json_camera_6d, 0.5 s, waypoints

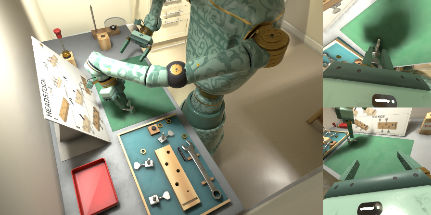R -151 -265 1035, -50 85 -17, -85 -44 29, 110. L -163 -17 885, 32 67 67, 29 -75 60, 25. Base. Camera 751, 5 -61 -79
{"right": {"position": [-0.151, -0.265, 1.035], "rotation": [-0.172, -0.290, -0.941, -0.848, -0.443, 0.292], "gripper": 0.110}, "left": {"position": [-0.163, -0.017, 0.885], "rotation": [-0.900, -0.005, 0.437, 0.294, -0.746, 0.597], "gripper": 0.025}, "base": [0.000, 0.000, 0.000]}

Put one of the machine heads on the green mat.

{"right": {"position": [-0.151, -0.265, 1.035], "rotation": [-0.171, -0.291, -0.941, -0.848, -0.444, 0.291], "gripper": 0.110}, "left": {"position": [-0.151, 0.008, 0.910], "rotation": [-0.902, -0.004, 0.431, 0.289, -0.747, 0.599], "gripper": 0.000}, "base": [0.000, 0.000, 0.000]}
